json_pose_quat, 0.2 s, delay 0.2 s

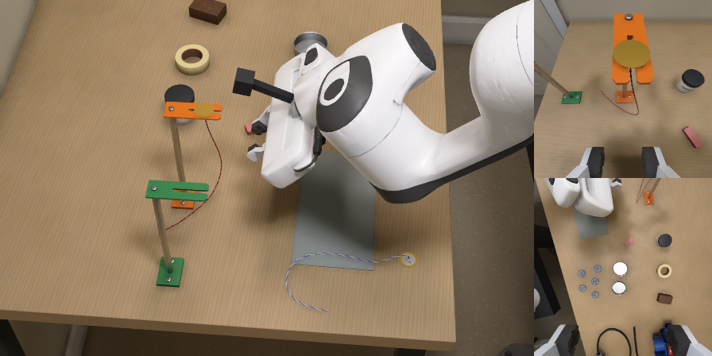R 587 -306 365, 5 15 -99, 97 -23 1, 80. L 629 -57 156, 72 -7 -69, -9 -100 1, 34. Camera 580 767 1099, 3 -62 -78, -100 -2 -2
{"right": {"position": [0.587, -0.306, 0.365], "rotation": [0.044, -0.783, -0.617, -0.066], "gripper": 0.080}, "left": {"position": [0.629, -0.057, 0.156], "rotation": [0.022, 0.919, -0.040, 0.393], "gripper": 0.034}}

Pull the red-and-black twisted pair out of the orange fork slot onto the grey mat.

{"right": {"position": [0.586, -0.306, 0.366]}, "left": {"position": [0.634, -0.064, 0.151], "rotation": [0.018, 0.913, -0.039, 0.407]}}
